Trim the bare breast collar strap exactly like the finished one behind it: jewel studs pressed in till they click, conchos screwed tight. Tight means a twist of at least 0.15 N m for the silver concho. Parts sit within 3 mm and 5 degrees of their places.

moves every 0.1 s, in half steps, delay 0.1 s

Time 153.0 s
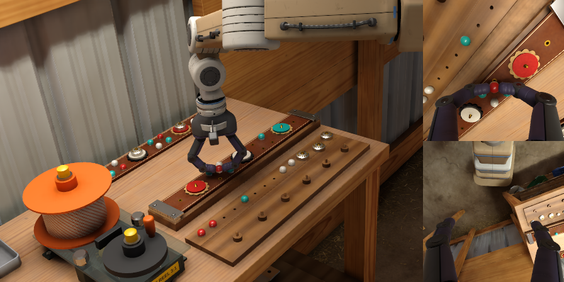C529 R617603542500600500408500462126t500426646i500574647e673524548 L486668513500600500400500495011t500515629i500488630e510573470

hold
hold
L503504497
L503512497
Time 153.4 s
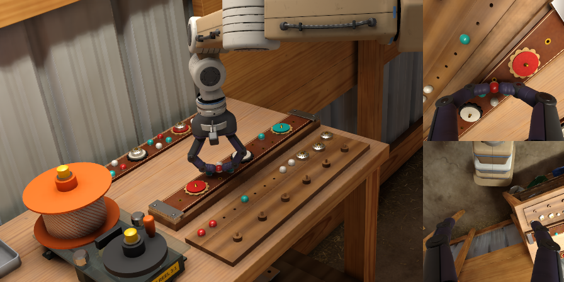C529 R617603542500600500408500462126t500426646i500574647e673524548 L486668513500600500400500495011t500515629i500488630e510573470

L503516497
L503514497
L503510497
L504506499
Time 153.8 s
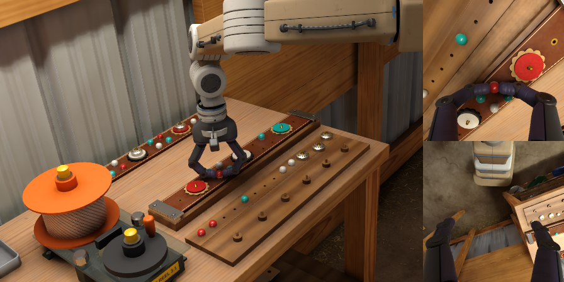C529 R617603542500600500408500462126t500426646i500574647e673524548 L486672513500600500400500495011t500515629i500488630e510575471

hold
hold
hold
L503498497t500497499i500505498
Lt500500499i500501500
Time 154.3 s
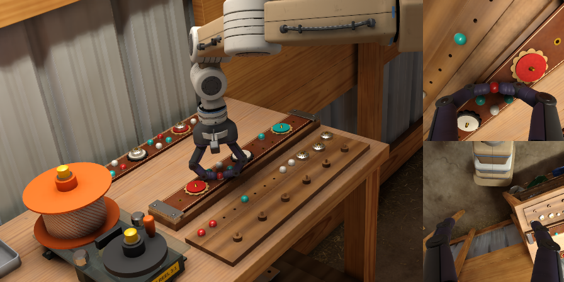C529 R617603542500600500408500462126t500426646i500574647e673524548 L486672513500600500400500495011t500515629i500488630e510575471

Lt500502500i500498500
Lt500504500i500496500
L503496497
L503492497
L504482499i500497500
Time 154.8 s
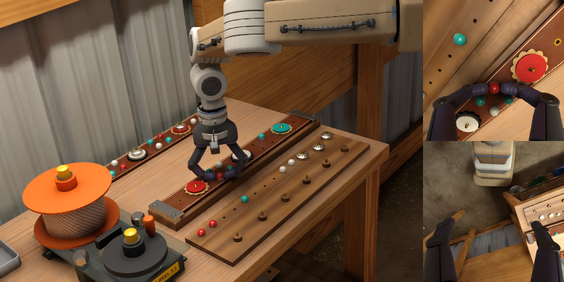C529 R617603542500600500408500462126t500426646i500574647e673524548 L486673512500600500400500495018t500519629i500484630e510575471

L504474499t500493501i500504501
L503476500t500494501
L501484499i500505500
Lt500497500i500506500
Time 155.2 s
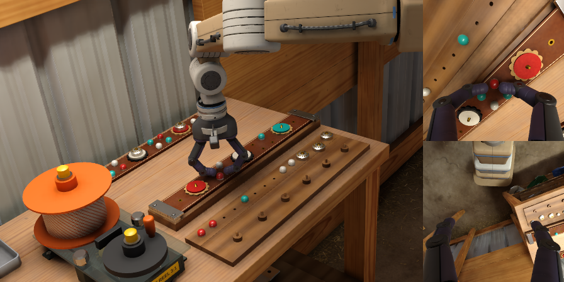C529 R617603542500600500408500462126t500426646i500574647e673524548 L486669512500600500400500495011t500514630i500486631e510573470

L504494499t500497500i500506500
L504498499t500497500i500505500
Lt500496500i500506500
L504502499t500496500
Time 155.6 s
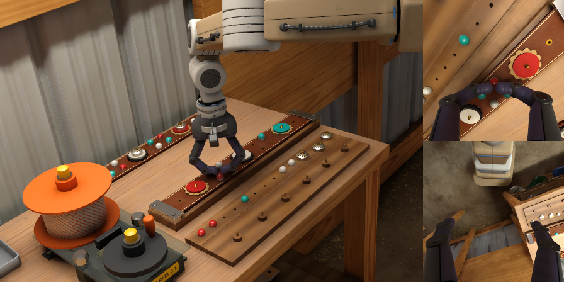C529 R617603542500600500408500462126t500426646i500574647e673524548 L486669512500600500400500495002t500511630i500492631e510573470

L504504499t500496500
L504510499t500500499i500502499
L503520497t500493495i500512492
L503530497t500487491i500521484
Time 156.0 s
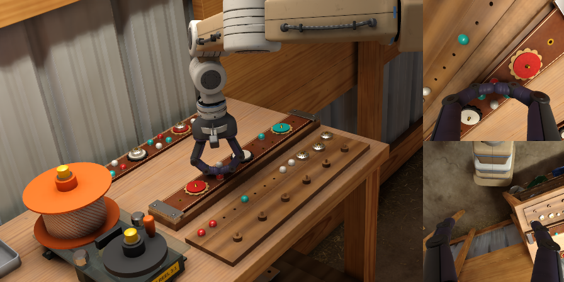C529 R618603542500600500408500462126t500426646i500574647e673524548 L487670513500600500400500495000t500508629i500495630e510574471

L502536496t500482488i500527478
L502534496t500483490i500527481
Lt500484492i500526483
hold
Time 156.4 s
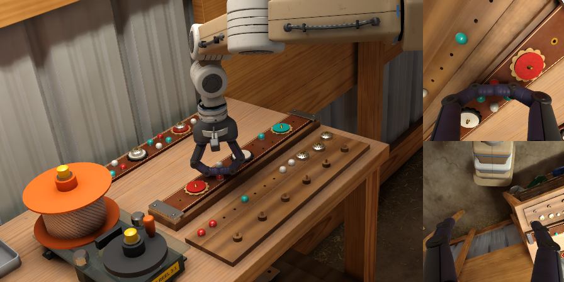C529 R618603541500600500408500462126t500426646i500574647e672524548 L486671513499600501400499495000t500507625i500495626e510575472

Li500526484
L503526494
L503508494t500491497i500517491
L503486494t500504502i500499501
L506472492t500513505i500485504
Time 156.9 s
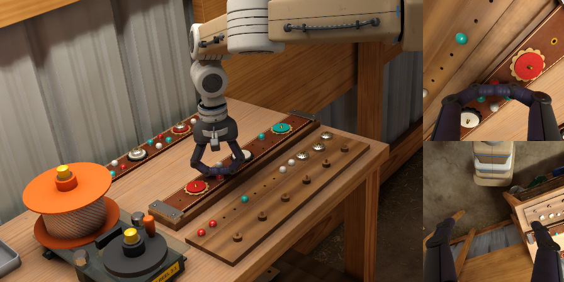C529 R617603542500600500408500462126t500426646i500574647e672524548 L486671513500600500400500496000t500507626i500496627e510575471

R504496496 L512464486t500514505i500483504
L525470471t500510502i500486503
L536484456
L544494441
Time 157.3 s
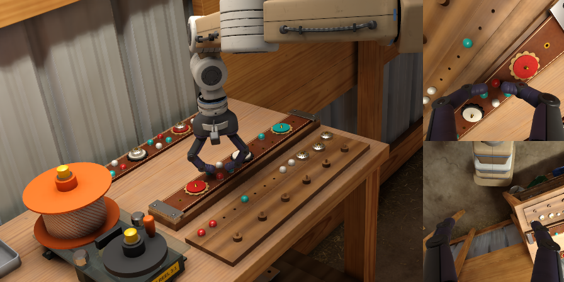C529 R617603542500600500408500462126t500426646i500574647e673524548 L489666509500600500400500495023t500521630i500481631e509572463

L547500433
L544506438
L535510455
L521508475
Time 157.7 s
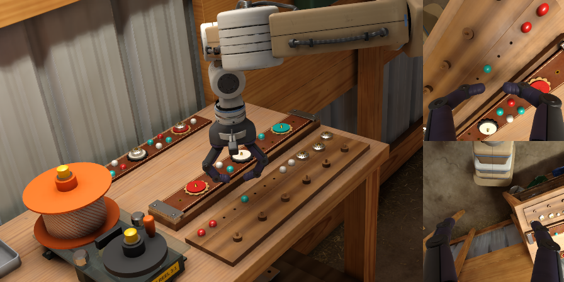C529 R617603542500600500408500462126t500426646i500574647e673524548 L497667497499600500400499495025t500522630i500480631e509574449

hold
hold
hold
L504514499
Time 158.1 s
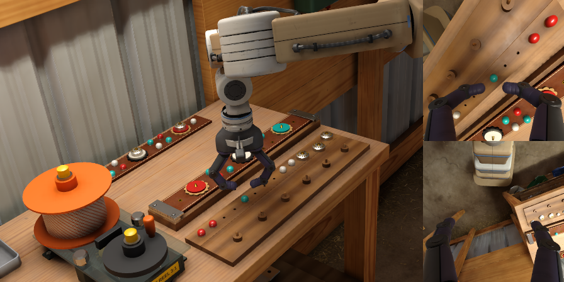C529 R617603542500600500408500462126t500426646i500574647e673524548 L499668495500600500400500495025t500522630i500480631e509574448

L504532499
L503536500
L503528500t500494500i500505500
L503520500
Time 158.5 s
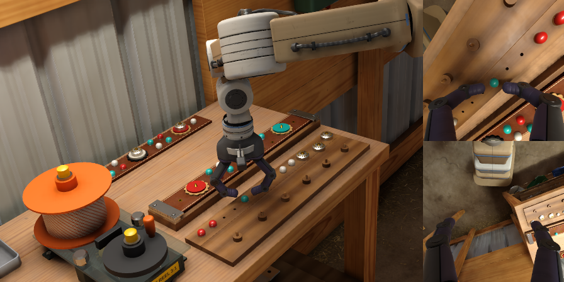C529 R617603542500600500408500462126t500426646i500574647e673524548 L499674495500600500400500495025t500521630i500480631e508576451

L503512497i500505500
Lt500497500i500505500
Li500505500
Lt500502500i500505500
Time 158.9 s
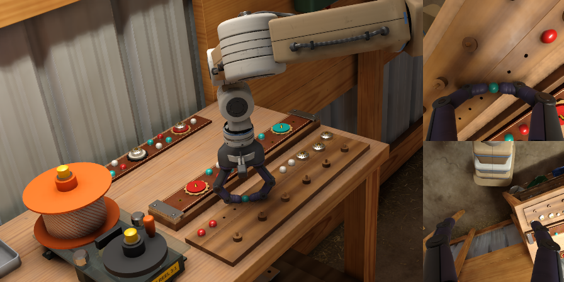C529 R617603542500600500408500462126t500426646i500574647e673524548 L499676495500600500400500495014t500516630i500485631e508576451

Lt500501499i500502499
Lt500497498i500505497
Lt500494497i500508495
Lt500494497
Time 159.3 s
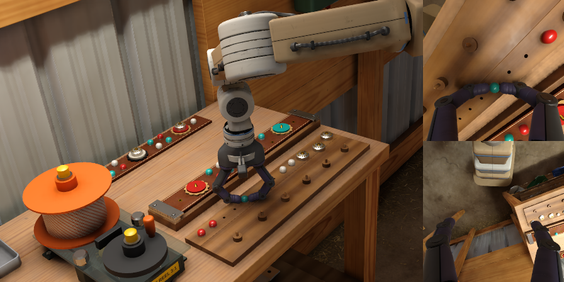C529 R617603542500600500408500462126t500426646i500574647e673524548 L499677495500600500400500495012t500516629i500487630e508576451

L503492500t500494497i500509496
L504482502t500494498
L505466506
L508452512
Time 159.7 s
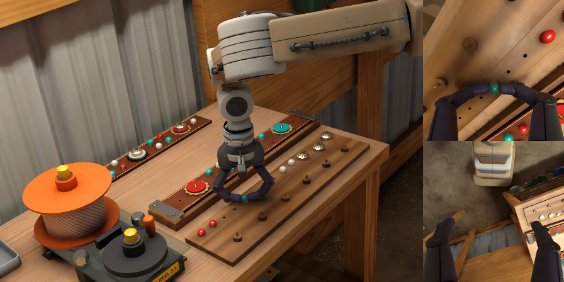C529 R617603542500600500408500462126t500426646i500574647e673524548 L499675495500600500400500495011t500515629i500487630e508576451

L514448530
L522458551
L529474573e498486572
L536488587e503488589
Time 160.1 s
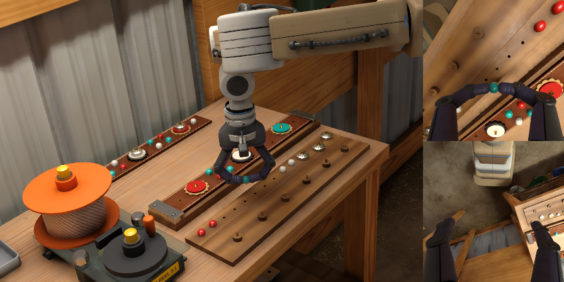C529 R617603542500600500408500462126t500426646i500574647e673524548 L502666503500600500400500495011t500515629i500487630e508573458

L537494594
L537496594
L538498595
L538498592
